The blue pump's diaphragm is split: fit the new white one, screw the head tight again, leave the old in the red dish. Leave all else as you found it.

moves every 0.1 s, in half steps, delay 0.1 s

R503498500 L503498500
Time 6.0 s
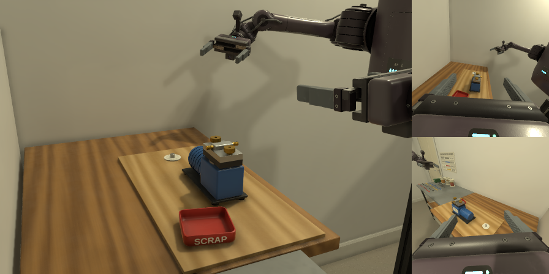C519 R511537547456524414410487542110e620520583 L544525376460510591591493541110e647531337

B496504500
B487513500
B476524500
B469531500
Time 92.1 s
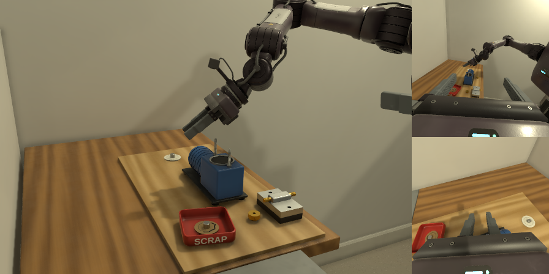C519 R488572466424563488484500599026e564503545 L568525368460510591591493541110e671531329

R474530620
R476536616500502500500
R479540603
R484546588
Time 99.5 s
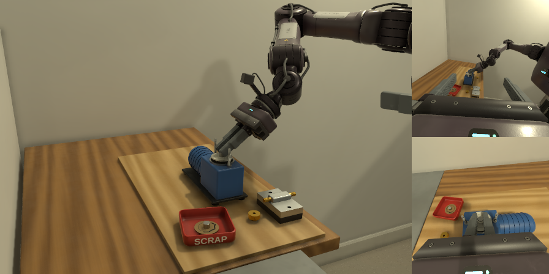C519 R509579452428562469460499592013e566511549 L568525368460510591591493541110e670531329

hold
R503500500
hold
hold
hold
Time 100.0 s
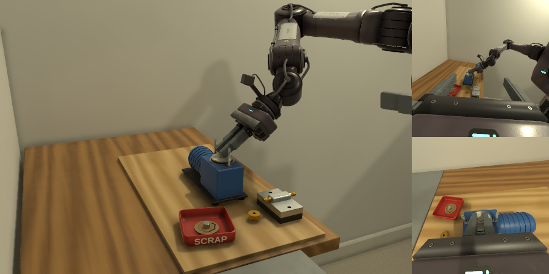C519 R509579452428562469460499592013e566511548 L568525368460510591591493541110e670531329

hold
R501500502499498498500
R501502502
R503504503500500500500
R503504503
R503504500
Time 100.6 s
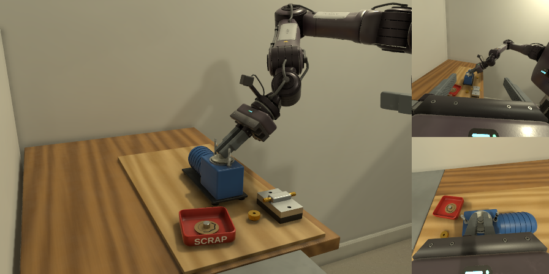C519 R509580452429563469460500592013e566511549 L568525368460510591591493541110e670531329

hold
hold
hold
R501498502500500500512
hold
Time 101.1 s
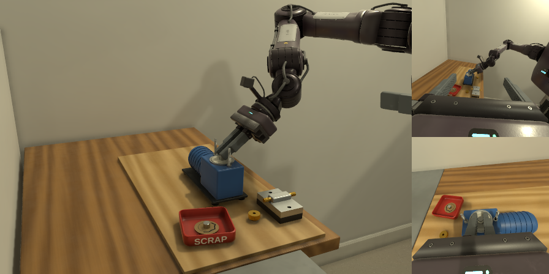C519 R509581452429563469460500592013e566511549 L568525368460510591591493541110e670531329

hold
hold
hold
hold
R501478502
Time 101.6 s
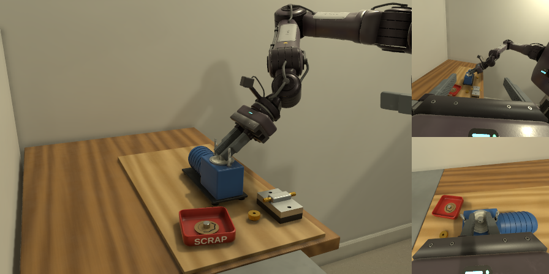C519 R509581452429563469460500592025e566511548 L568525368460510591591493541110e670531329

R501454502
R504444502
R507448499500500500517
R522462489
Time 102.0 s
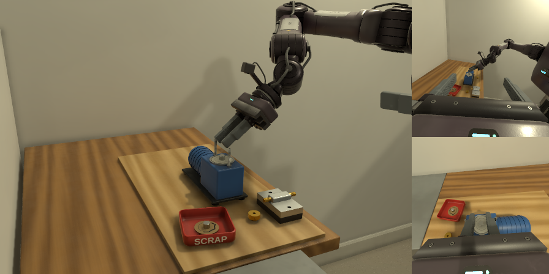C519 R510571452429563469460500591025e566509549 L568525368460510591591493541110e670531329

R540482476502500499540e480482467
R559512462502500499540e464486446
R574538454502502499540
R580554452500502497540
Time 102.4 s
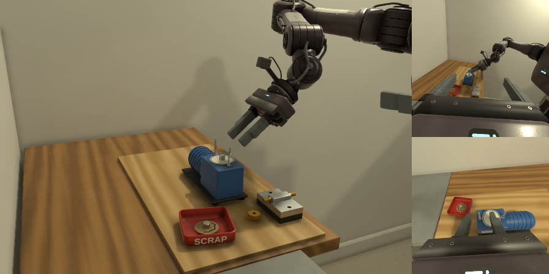C519 R519571446429564469460500591049e562506543 L568525368460510591591493541110e670531329

R576560453500500497540
R567556461502500499540
R555550468500500500540
R540540479499500498537
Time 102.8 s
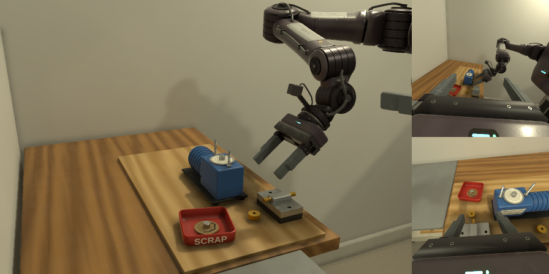C519 R535583436430565469460500592080e553510524 L568525368460510591591493541110e670531329

R528532486e494516460
R516522494
R507516499
R503508503
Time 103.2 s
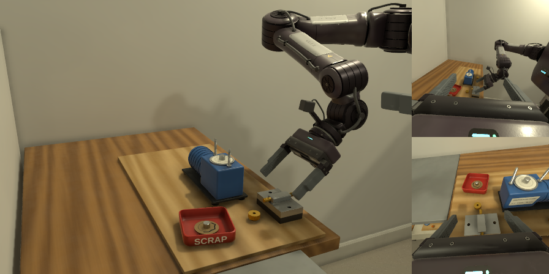C519 R540590433430565469460500592110e551515515 L568525368460510591591493541110e671531329

hold
hold
hold
R501518502
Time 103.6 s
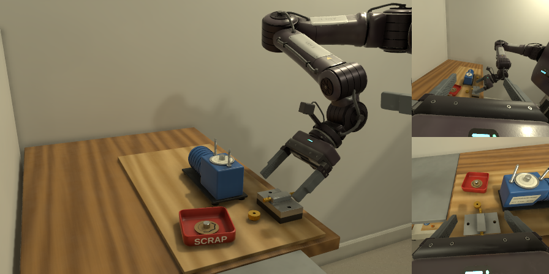C519 R540591433430565469460500592110e551515515 L568525368460510591591493541110e671531329

R498540501
R500544503500502500500
R503538503
R504528502
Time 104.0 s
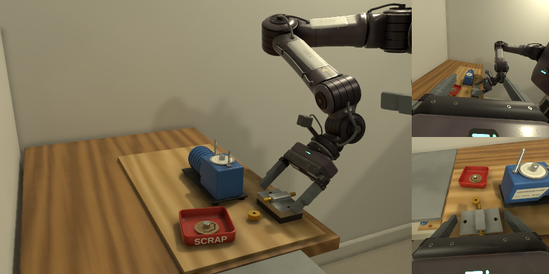C519 R539599433430565470461500592110e551517514 L568525368460510591591493541110e671531329

R501518502500498500470
R501510502
R501502502500500500500
hold
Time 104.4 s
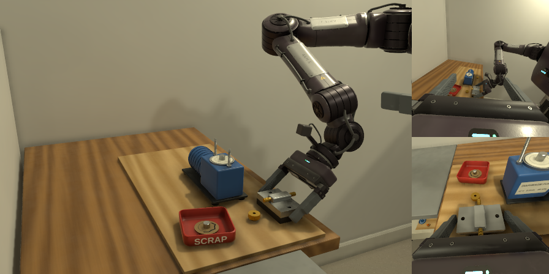C519 R539603433430565470460500592103e551517513 L568525368460510591591493541110e671531329

hold
hold
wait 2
R501468502e501498504
R500434503e501494513
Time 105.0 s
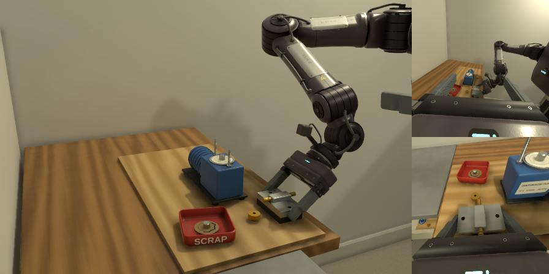C519 R539602433431565470460500592094e551517513 L568525368460510591591493541110e671531329

R492402507e503480519
R486384512e503462521
R469378522e510432539
R452386533e520426562
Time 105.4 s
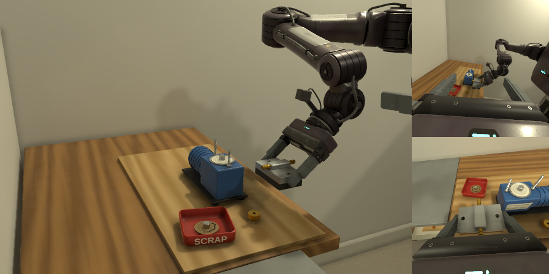C519 R537581434431566470460500592094e552513517 L568525368460510591591493541110e671531329

R433410545e533454590
R418436555e544496605
R414470556e540522592
R423496551
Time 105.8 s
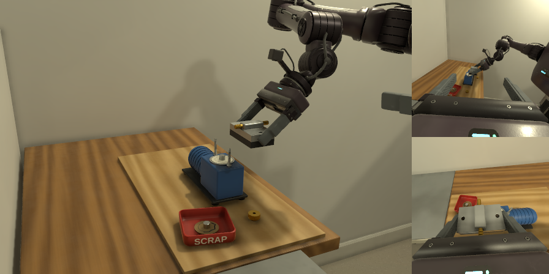C519 R521564444431565470460500592094e559503536 L568525368460510591591493541110e671532329

R445510537
R466516525
R484514512
R494510505
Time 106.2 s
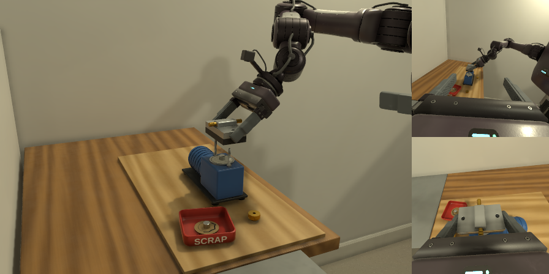C519 R509567452431565470460500592094e565508547 L568525368460510591591493541110e671531329

R498508504
R501506504
hold
R503500500
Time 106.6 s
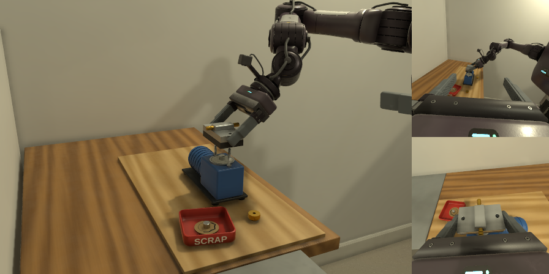C519 R509569452430565470460500592094e565509548 L568525368460510591591493541110e671531329

hold
hold
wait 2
R504500502
R504504502
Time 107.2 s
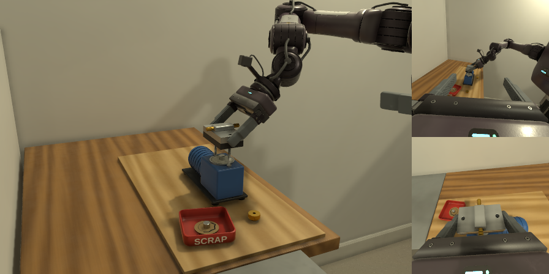C519 R509569452430565470460500592094e565509548 L568525368460510591591493541110e671531329

R501506502
R501506502
R503508500
R503508503
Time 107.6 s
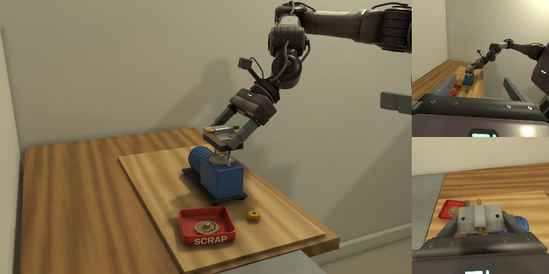C519 R509571452430565470460500592094e565509548 L568525368460510591591493541110e671531329

R503508503
R501508502
R503508500
R503508500
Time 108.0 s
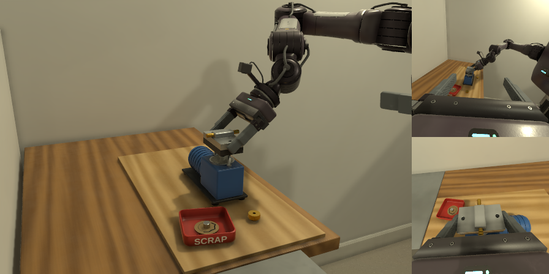C519 R509574452430565470460500592094e565510548 L568525368460510591591493541110e671531329

R503508500
R504508502
R503508503
R501508502
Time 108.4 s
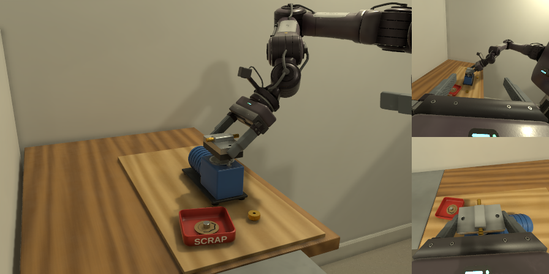C519 R509576452431565470460500592094e565511548 L568525368460510591591493541110e671531329

R501506502
R503506500
R504508502
R504510502
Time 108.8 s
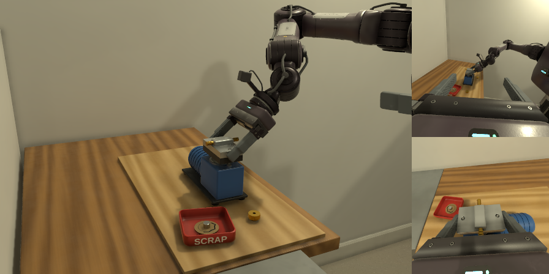C519 R509578452430565470460500592094e565512548 L568525368460510591591493541110e671531329

R501508502
R501504502
hold
hold
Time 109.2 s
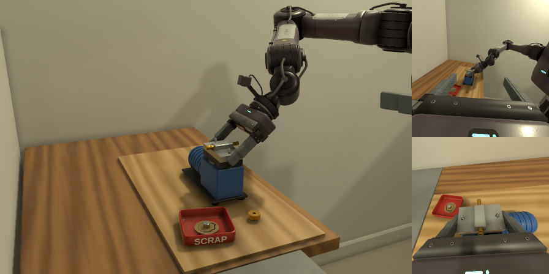C519 R509580452430565470460500592094e565512548 L568525368460510591591493541110e671531329

R501500502498500501516
hold
hold
hold
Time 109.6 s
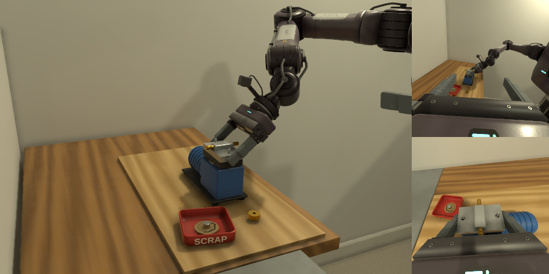C519 R509580452430565470460500592096e565513548 L568525368460510591591493541110e671531329

hold
hold
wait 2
R518482508
R534468515
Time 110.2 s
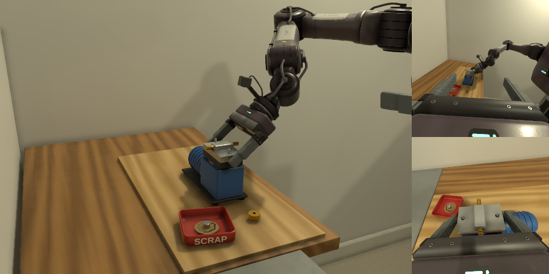C519 R509581452430565470460500592110e565513548 L568525368460510591591493541110e671531329

R543460516503498500500
R542460509509494498500
R535460480521486490500e468462454
R529462448534476484487
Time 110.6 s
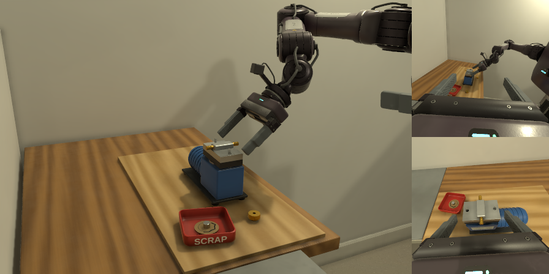C519 R517573455431566470458498591110e568511551 L568525368460510591591493541110e671531329

R524470427546464476500
R523486414549456471460e451430368
R520506416548452469460e469424363
R518528429543448468460e481454368
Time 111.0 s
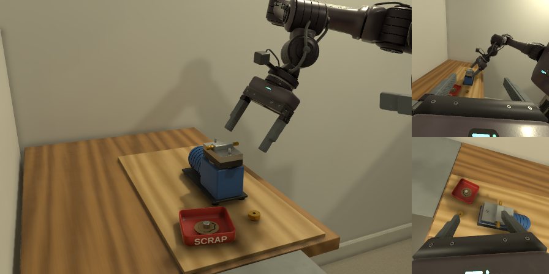C519 R522568440451584478435481573089e556498528 L567525368460510591591493541110e670531329

R517554443538446464463e489480380
R514572458532448464500e494500389
R510574475523454469500e496518410
R511570488516460473500
